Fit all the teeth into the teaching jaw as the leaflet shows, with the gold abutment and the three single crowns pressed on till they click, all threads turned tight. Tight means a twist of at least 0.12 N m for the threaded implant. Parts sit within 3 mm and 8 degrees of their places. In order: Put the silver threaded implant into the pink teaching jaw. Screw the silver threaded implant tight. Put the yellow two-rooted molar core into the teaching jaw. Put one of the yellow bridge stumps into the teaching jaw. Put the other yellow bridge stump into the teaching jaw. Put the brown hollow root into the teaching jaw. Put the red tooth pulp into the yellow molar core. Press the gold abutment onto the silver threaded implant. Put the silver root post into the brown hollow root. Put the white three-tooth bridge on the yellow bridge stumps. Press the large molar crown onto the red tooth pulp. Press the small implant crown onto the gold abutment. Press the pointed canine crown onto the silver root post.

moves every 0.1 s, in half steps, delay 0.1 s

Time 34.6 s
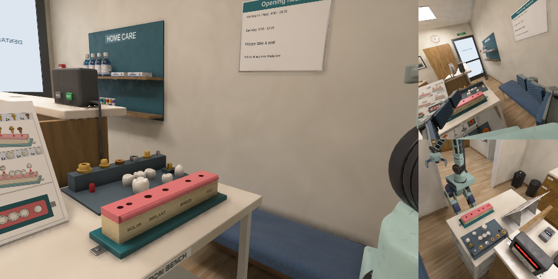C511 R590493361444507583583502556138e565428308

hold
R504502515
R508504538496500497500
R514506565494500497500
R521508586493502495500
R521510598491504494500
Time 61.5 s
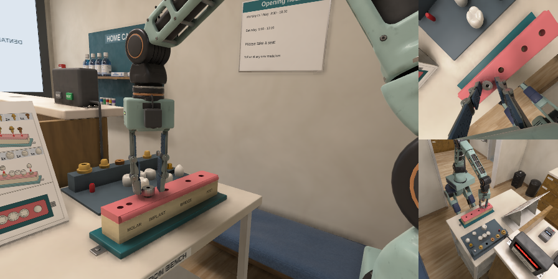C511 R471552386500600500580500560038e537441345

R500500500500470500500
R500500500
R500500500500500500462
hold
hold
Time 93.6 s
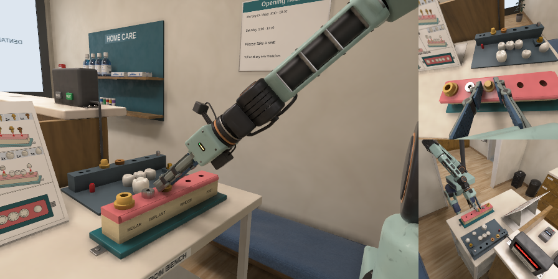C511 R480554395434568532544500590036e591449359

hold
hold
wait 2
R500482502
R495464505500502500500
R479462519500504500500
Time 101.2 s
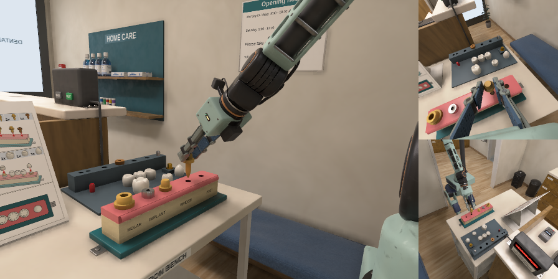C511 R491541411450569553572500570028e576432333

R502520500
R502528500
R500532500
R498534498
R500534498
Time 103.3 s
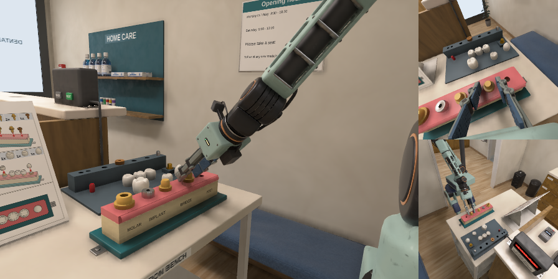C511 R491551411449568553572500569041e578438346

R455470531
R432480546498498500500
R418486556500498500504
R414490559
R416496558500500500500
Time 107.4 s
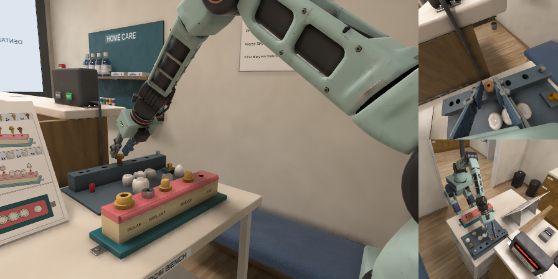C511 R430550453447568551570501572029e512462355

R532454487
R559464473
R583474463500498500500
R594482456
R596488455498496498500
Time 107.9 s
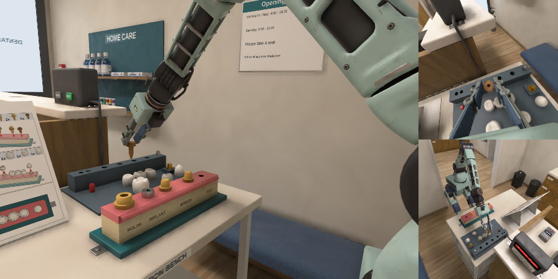C511 R447539445446567551569500572029e528447348

R601490453
R601492453498496500500
R601496453498496500500
R603498454
R599500451498496498500
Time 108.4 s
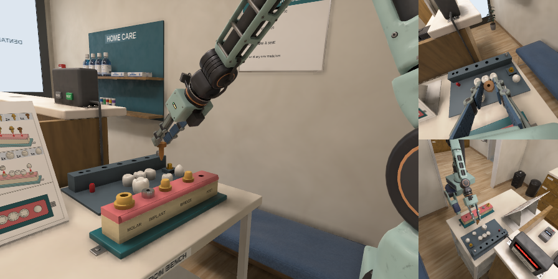C511 R471536435446567550568500574029e550437345

R599504451e545476446
R596508455498496500500
R583514463
R564520470
R537522482
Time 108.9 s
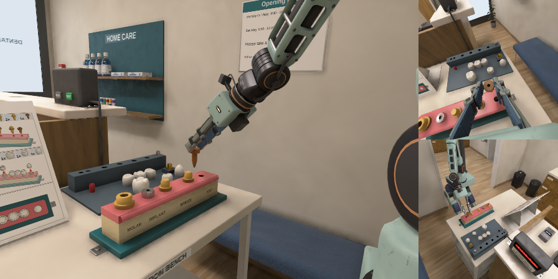C511 R496538423445567549566500575029e561431331

R515520492
R504514499
hold
hold
hold
hold
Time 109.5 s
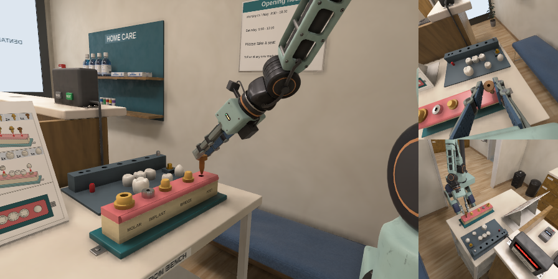C511 R499541421445568548566500575029e562431331

R500510502
R500520502
R498528502
R498530500
R500530500
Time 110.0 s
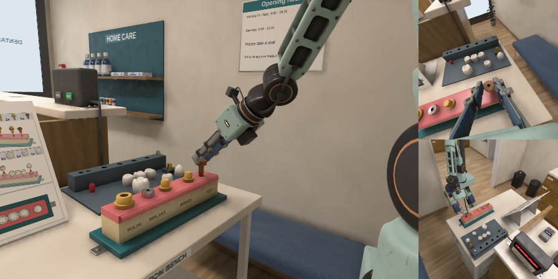C511 R499545422445568548566500575029e562432334

R502530500
R500530498
R500526498
R500516500
hold
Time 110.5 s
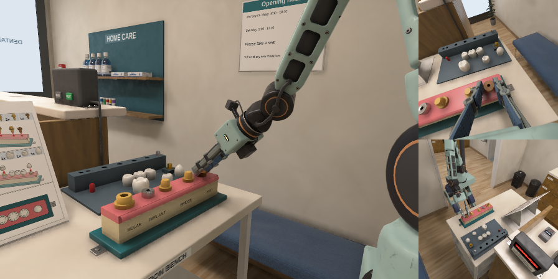C511 R499553422445567549566500575029e560434341

hold
R500502498498498498513
R500500498
R500498500500500500500
R500498500
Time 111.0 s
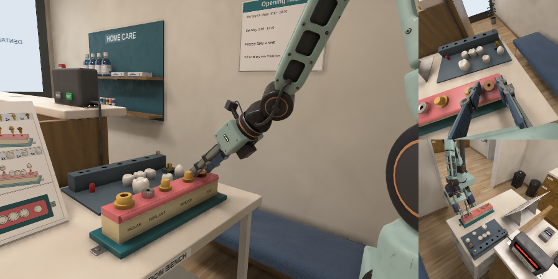C511 R499553422445568548565500576042e560435341

hold
hold
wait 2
R500482502
R494464501
R470464499
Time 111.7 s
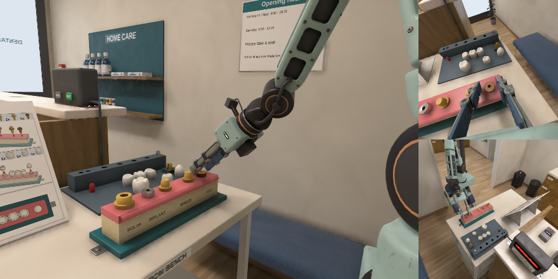C511 R499550422445568548566500575042e560434340

R439478498
R411492500
R397500498498498498489
R393504497
R391506499500498500500
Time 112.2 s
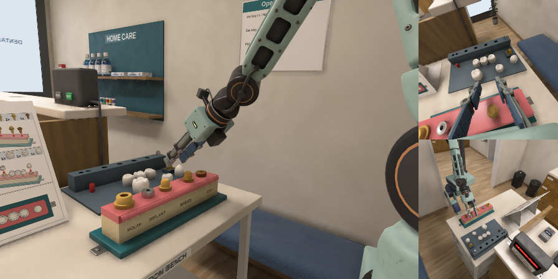C511 R478546422445569547565500576035e555434340

R391510497500498500500
R393512497500498498500
R393512499500498498500
R391512499500498500500
R392516501500498500500
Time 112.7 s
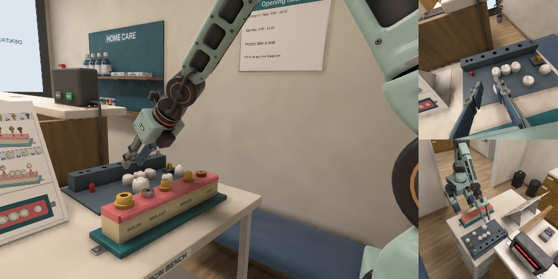C511 R449549421445570546564500577031e537441344

R394520501
R413524502500500500500
R433524503500500500500
R459522506
R481518505
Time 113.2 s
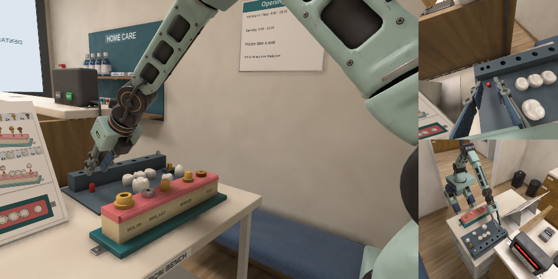C511 R425555421445571544563500578031e520451348

R495508503
R500502502
hold
hold
hold
R495514503500498500500
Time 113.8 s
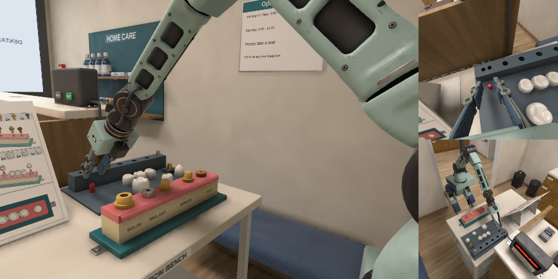C511 R423557422445570545563500578031e517454348

R491528507
R488534510
R489530508
R493522505500500500500
R496514501
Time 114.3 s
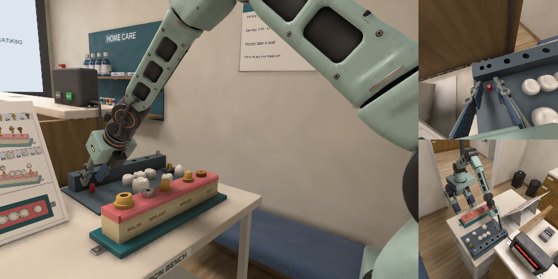C511 R421564423445571544562500578031e513458350

R500506502
hold
hold
R500500500500500500469
hold
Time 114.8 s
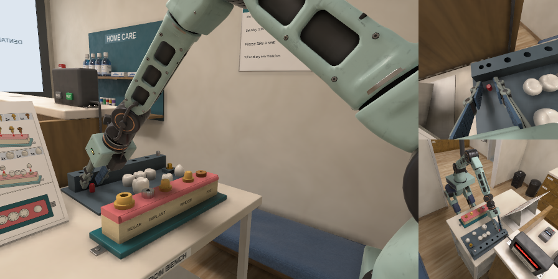C511 R421565424444571544562500578030e512459351

hold
hold
hold
hold
hold
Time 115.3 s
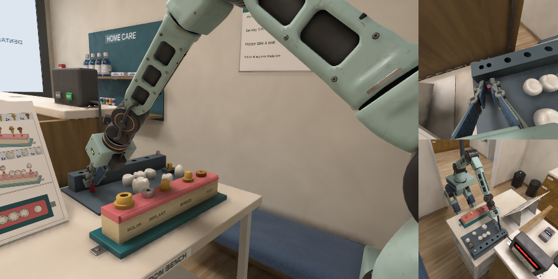C511 R421565424444571544562500578013e512459351

hold
R507482491
R517464480500502500500
R533450459
R550450439500504498500
R560454427500506498500
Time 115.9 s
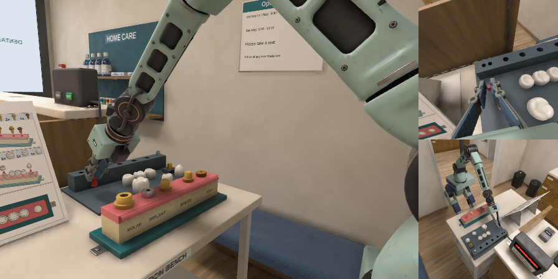C511 R426557417445570545563500578013e515453345

R563456421500508498500
R563460421500508498500
R563462421498508500500
R558468428498506498500
R553474435500506498500
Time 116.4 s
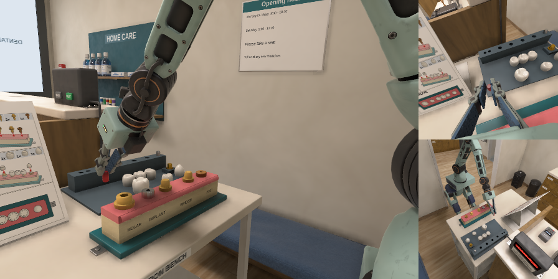C511 R444545395448570548568500574013e527437316

R548476441
R541478448500504500500
R537484455500504498500
R535486457500504498500
R536488455
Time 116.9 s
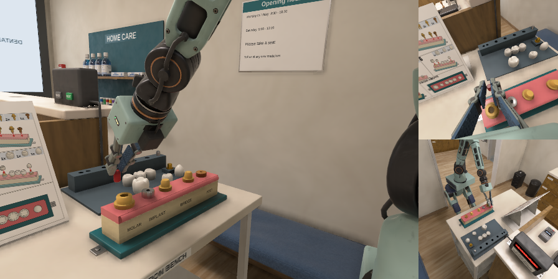C511 R456540381450571550570500571013e538432300

R538492453500504500500
R530500462
R516510478e498508461
R507514495e483508477
Re489504490
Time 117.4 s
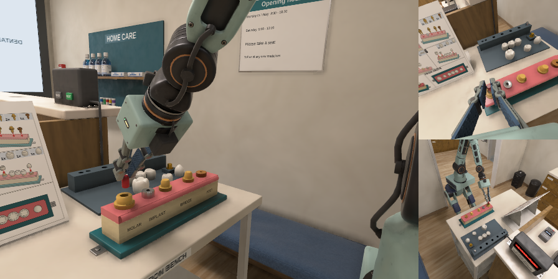C511 R462541373450571550571500570013e541433289

hold
R500500500
hold
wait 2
R498504498
R496508497
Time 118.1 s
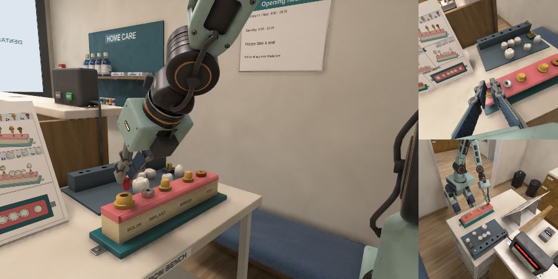C511 R462541373450571550571500570013e541433289

R494510497
R496510499
R496510499
R498512500
R498512498
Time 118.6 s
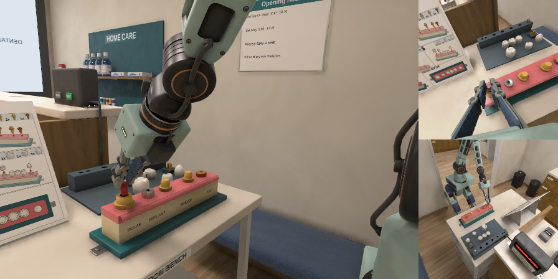C511 R461544372450571550571500570013e537435287

R500512498
R500510500
R500512500
R500510500
hold
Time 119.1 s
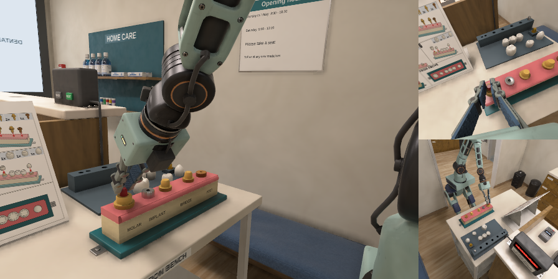C511 R461547372450571550571500570013e533437285

R500502500
hold
hold
R500502500500500498513
hold
hold
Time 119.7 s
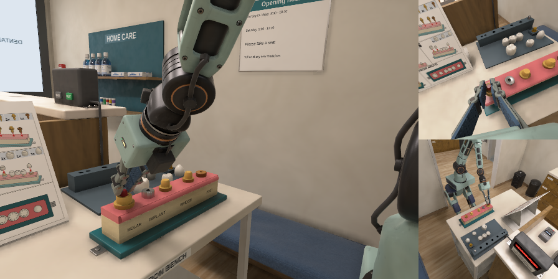C511 R461548372451571550571500570016e532437285

hold
hold
hold
R500482502
R501464508
R503466533500502502500
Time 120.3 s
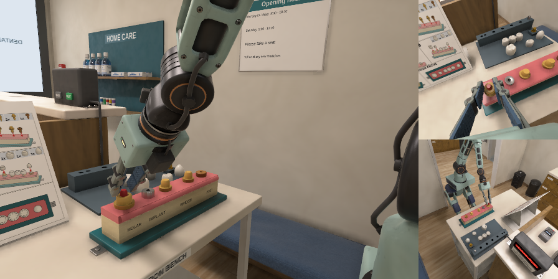C511 R461546372451571550571500570026e534436286

R507480560
R507492584502504500500
R509498597e469504558
R508504605500504500500e453512555
R509508609500504502507e446518556
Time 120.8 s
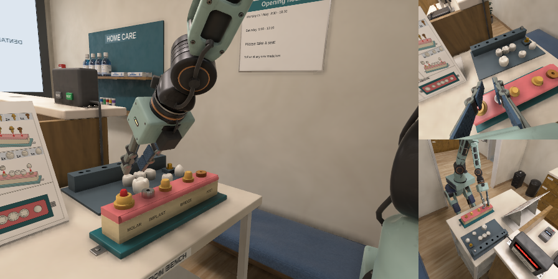C511 R463541389452570552573500569026e535433300

R509510611500504502500e444524558
R511512609502504502500e442530558
R511512609502506500500e440536557
R511512611502506500500e442540560
R509512609e448544563
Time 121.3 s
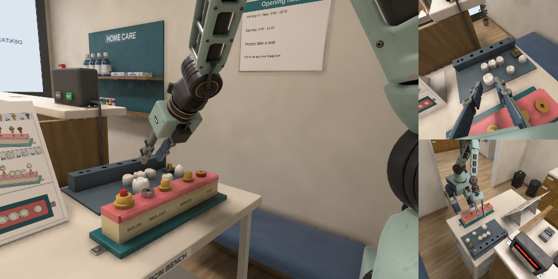C511 R465544419453570554576500565033e520440316

R509512609502504502500e453548565
R509512611502506502500e459550568
R507514610502506502500e464554571
R507516610e470558574
R505520606502504500500
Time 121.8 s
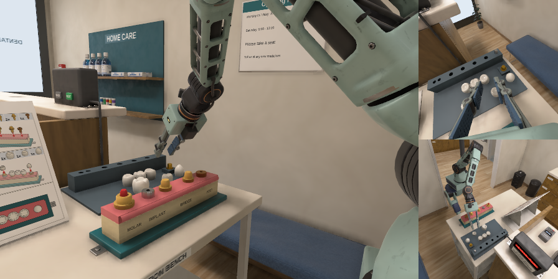C511 R468549451456570556578500562033e507456339

R505522596502504500500
R500524577502504502500
R498522548
R494520523
R493510507
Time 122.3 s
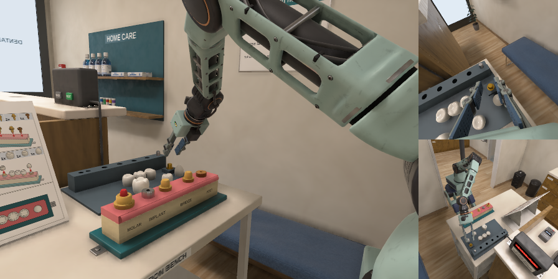C511 R470554471457570557580501560033e505467352

R498502502
hold
hold
hold
R496514501
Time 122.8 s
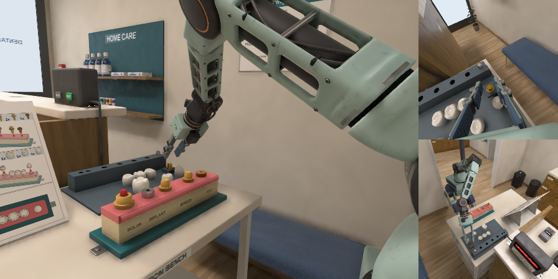C511 R469556471457569557580500560033e505468353

R493530503
R491538505500500498500
R493534505e487526508
R495524503
R495516503
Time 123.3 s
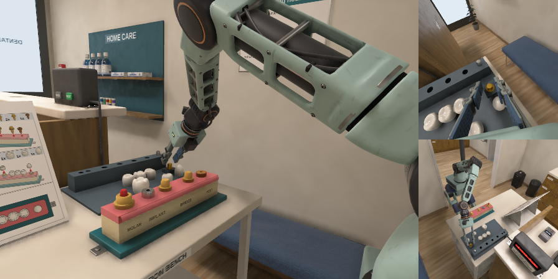C511 R468563472457570557580500560033e503473355

hold
hold
hold
R500500500500500500467
hold
hold
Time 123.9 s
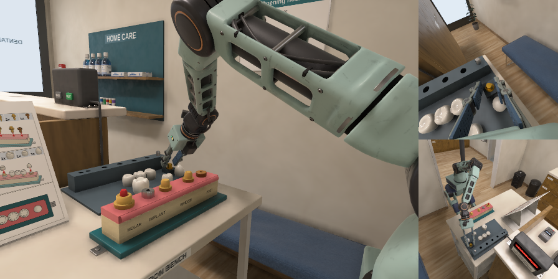C511 R467565473457570558580500560033e502474356

hold
hold
hold
hold
hold
R500480498
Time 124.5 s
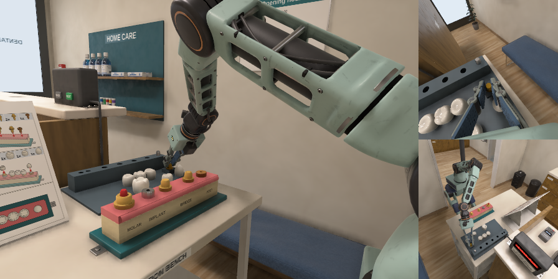C511 R467565473457570558580500560016e502475356

R501460492500498500500
R501452466500492500500
R502458438500488500500
R504464413500486500500e517438444
R504468397498482500500e520436438
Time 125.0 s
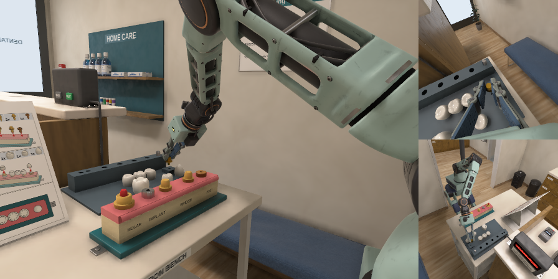C511 R467556466454569556577499564016e505466350

R503474393498480500500
R505476393498478500500
R505478391498476498500
R504478387498476498500
R503480391498476500500
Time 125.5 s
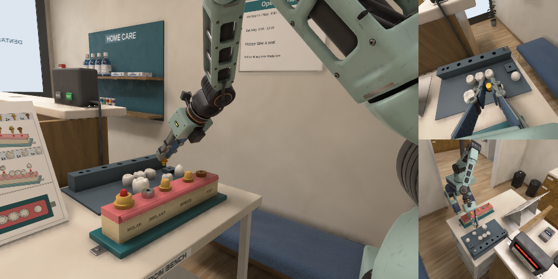C511 R469548437445569547564499577016e514448334

R505480391498476500500e557454450
R505480389498476500500
R504482387498478500500
R505484389498478500500
R505488391498480498500
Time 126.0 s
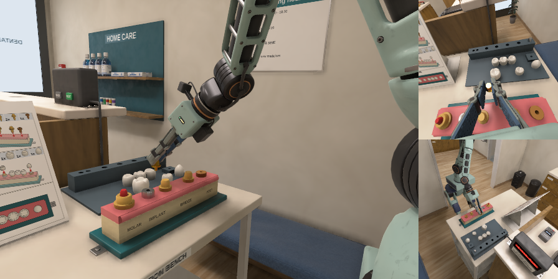C511 R470542405436569534546499589016e536433318

R505496404498484498500
R504506424498486500500
R501514454
R499516480
R499512496
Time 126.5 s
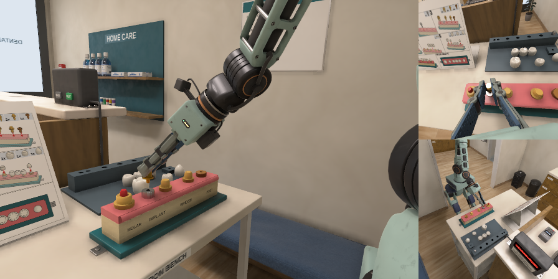C511 R471542385433569526535500594016e548430315

R500506500500498500500
hold
R502498500500500500500
hold
R500500500
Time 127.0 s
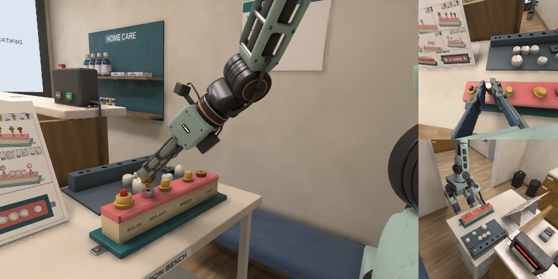C511 R471544385432569525535500594016e546430315

hold
hold
R500508500
R502516502
R502522502
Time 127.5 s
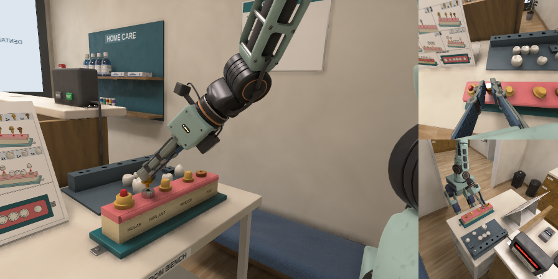C511 R471544385432569525535500594016e545430315

R502520500
R500518500
R500514500
R500516500
R500522500
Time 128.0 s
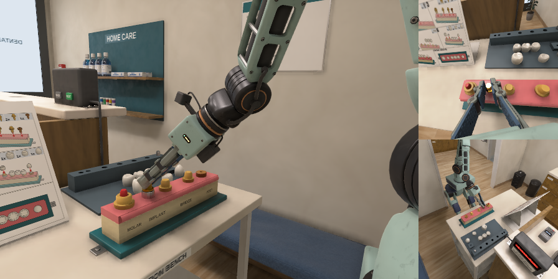C511 R471548385432568525535500594016e539432316

R500522500
hold
R498506500
R498496500
R500494500
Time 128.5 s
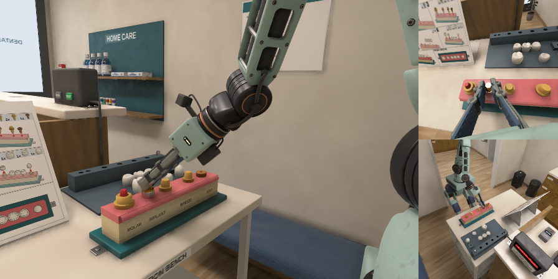C511 R471549385432569525535500594016e538432317

hold
R500494500
hold
R500494500502500500513
R500496500
R500500500500500500500
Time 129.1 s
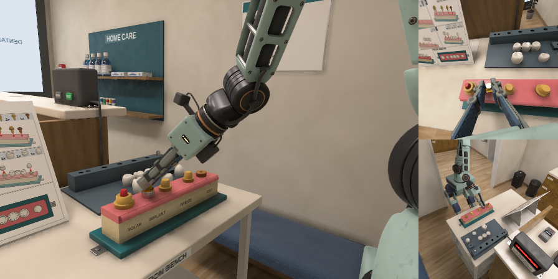C511 R471548385433569525535499594020e540432316

hold
R500504500
hold
hold
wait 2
R500480500
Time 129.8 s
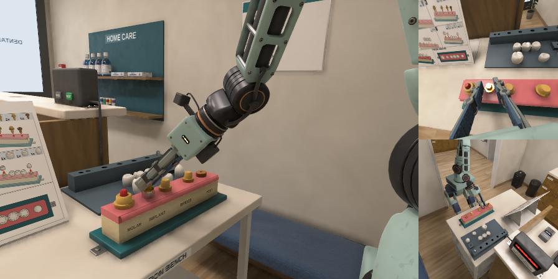C511 R471549385433570525535500594029e539432316

R499460508500502500500
R497454534500506502500
R490464563500510502500
R486476589500512500500e450514510
R486486601502514500500e426524519
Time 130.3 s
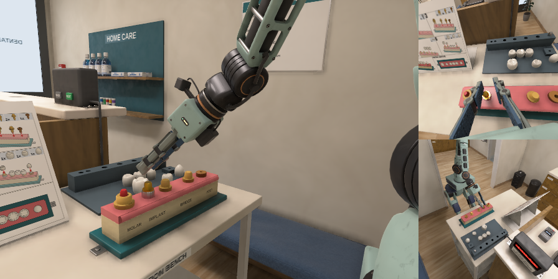C511 R470540394434569528539500592029e541432317

R485492607502518502500e421530528
R484496611502520502503e426536535
R485500609502520502500e433540538
R485502609504520503500e437542543
R485502609504520503500e442544545
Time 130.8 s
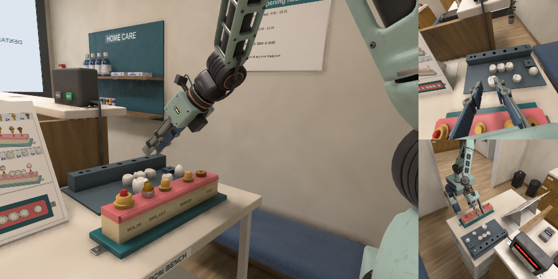C511 R466539420438569537552500585032e524439324

R485502609502520502500e448548546
R485504607502520502500e454550547
R485504607504520503500e458552550
R485506609504520503500e463556553
R484508611504520503500e467562557
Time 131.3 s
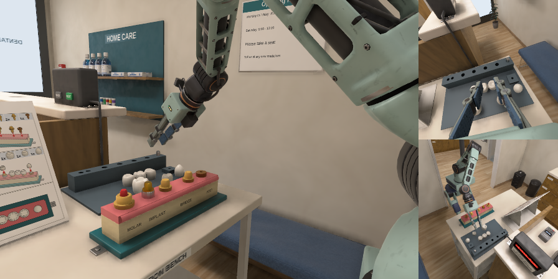C511 R462540449445568548566500575032e510453338

R483512609504518503500e470568560
R481516604504516503500e476572561
R484524587504514503500e483568554
R487528567504510503500
R490522539504506503500
